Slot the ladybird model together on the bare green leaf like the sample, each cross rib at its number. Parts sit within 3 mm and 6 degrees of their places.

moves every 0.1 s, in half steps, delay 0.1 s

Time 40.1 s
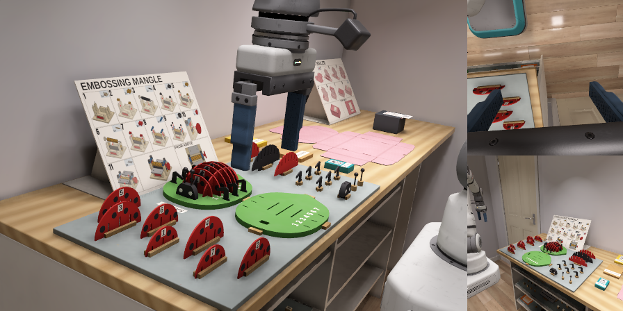C516 R516536396501600500446501416110e596446433

hold
B504500499
B513500498
B521500496
B521500494
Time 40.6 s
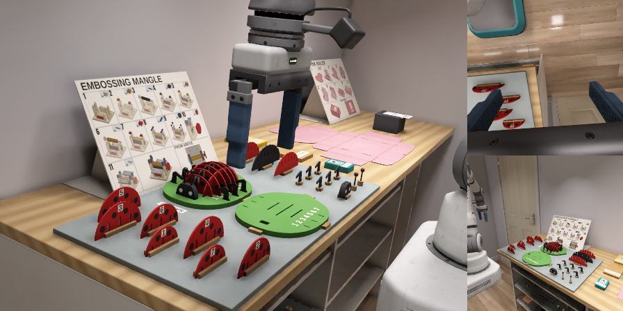C516 R514536398500600501446501416110e594446434

B513500494
hold
hold
hold
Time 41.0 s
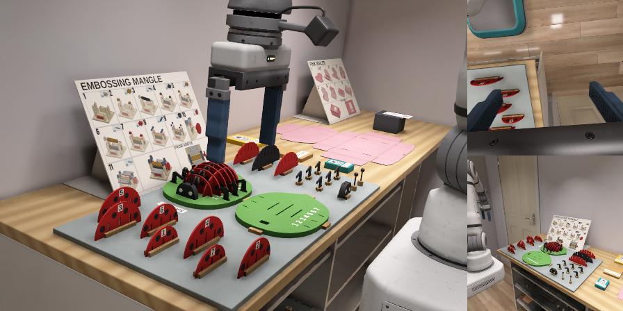C516 R510536401501600500445501416110e589446437

hold
hold
hold
R505496510500502500460 B500500500
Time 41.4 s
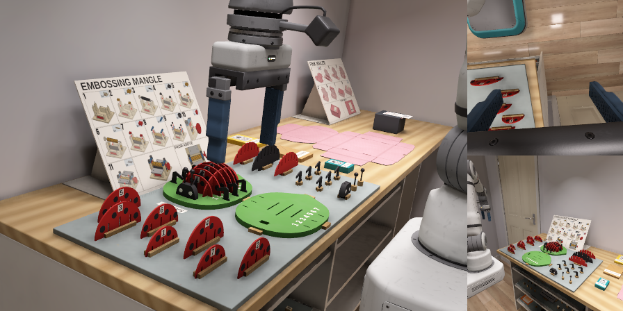C516 R510536401501600500445501416110e589446437

R512494526500506500460
R525492548500512500460
R534492568500516500460
R545494592500522500460
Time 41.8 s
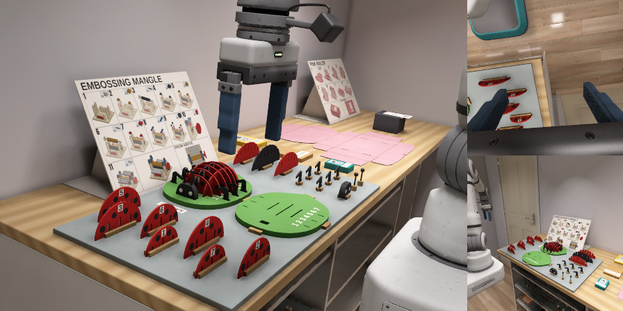C516 R513535408501600500441501419091e592445439

R552494607500526500460
R557494615500528500463
R558496618502528501500
R558498620502528501500
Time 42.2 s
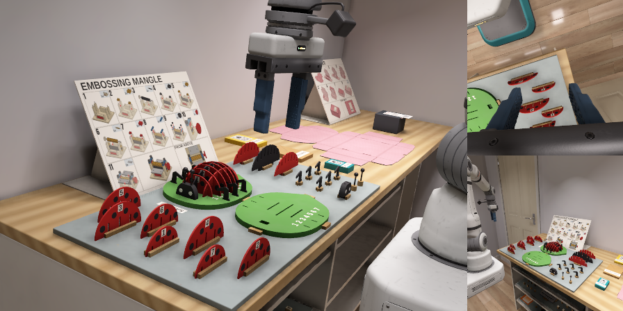C516 R523534429500600499427500431055e607443446

R558498620503528499500
R558498620501530498500
R558500620503530499500
R558500620503528499500
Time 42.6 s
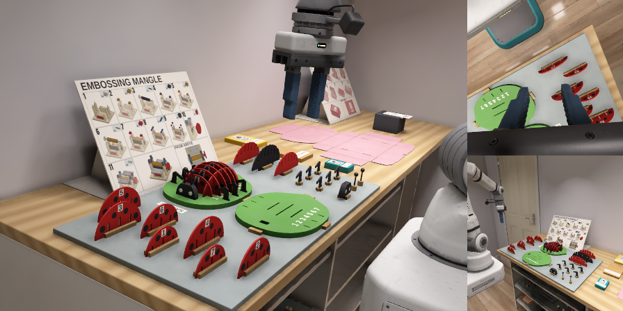C516 R535534453500600499415500448040e621444446

R558498620503528499500
R557498622503528499500
R557500622503528499500
R559502622503528499500
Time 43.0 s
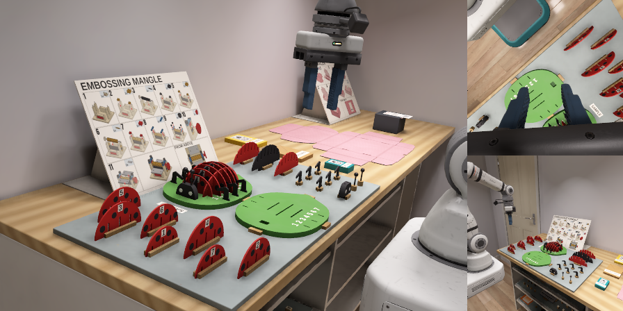C516 R547534477500600499406500465040e626445439

R557504622503530499500
R557510622503530499500
R557514622503528499500
R559520622503528499500
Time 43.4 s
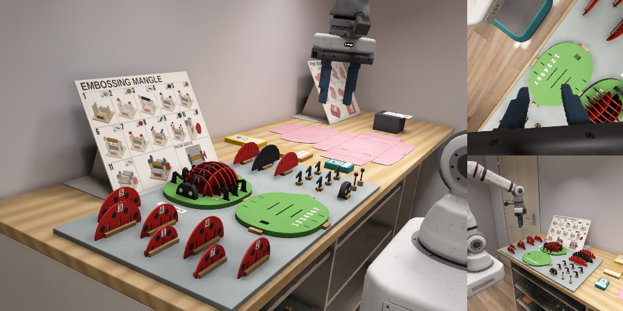C516 R558535501500600499401500485040e619444437

R558524620503528499500
R556532617501528498500
R555542617501528498500
R553552614503530499500
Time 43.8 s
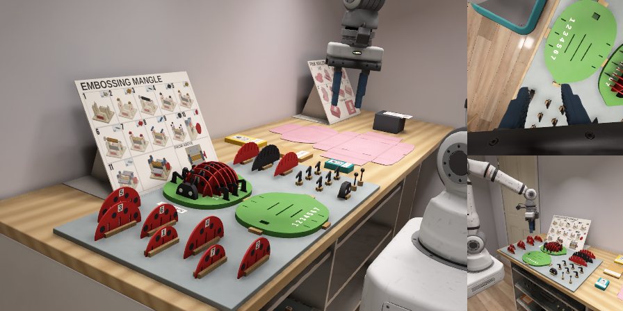C516 R570541524500600499400500505040e609443447

R551562609503530499500
R548574599503528499500
R543588591502528501500
R537602578502528501500
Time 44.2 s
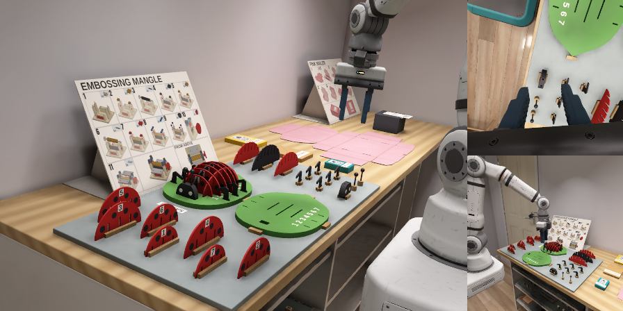C516 R580554545500600499403500525040e603445467

R529610564503528499500
R520612548501526498500
R513606533500524500500
R507590520502520501500
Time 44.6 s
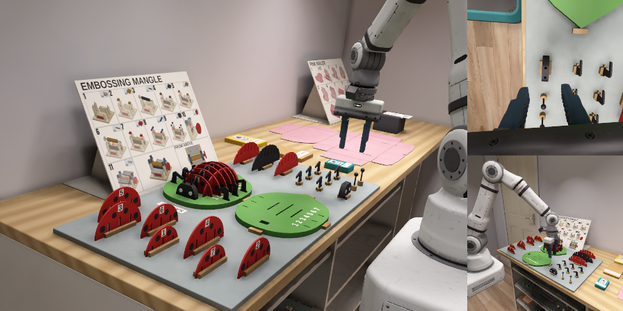C516 R585576557500600499410500543040e600452488

R505572510503516499500
R501550503503512499500
R499532502
R499514502500504500500
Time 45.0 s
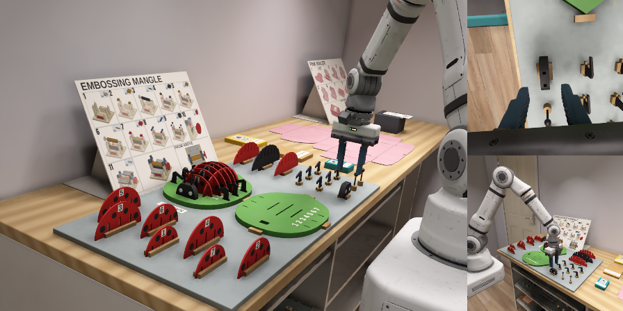C516 R586589559500600500415500552040e598459499

R500506500
R500502500500500500500
hold
R501500498500500500490
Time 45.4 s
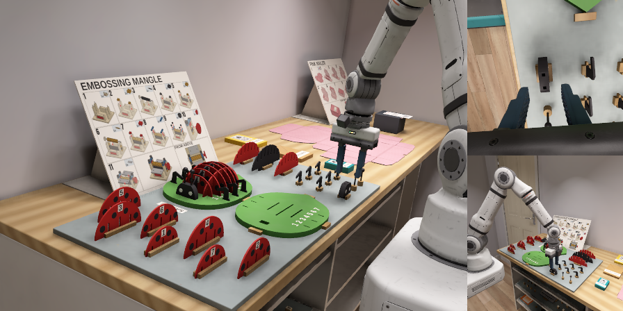C516 R586591559500600500415500553040e598460501

R498510495
R496522492
R496536492
R498544495
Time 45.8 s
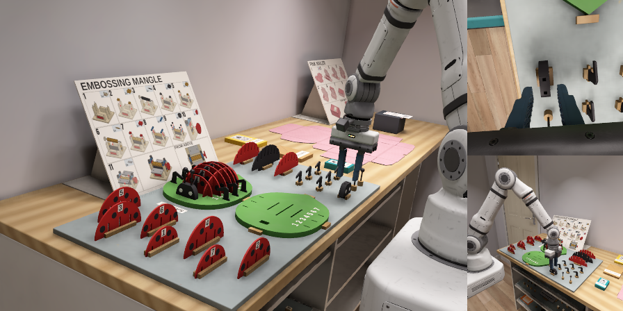C516 R585593558500600500415500553030e597460502

R499538497
R501526498500500500470
R501514498
hold
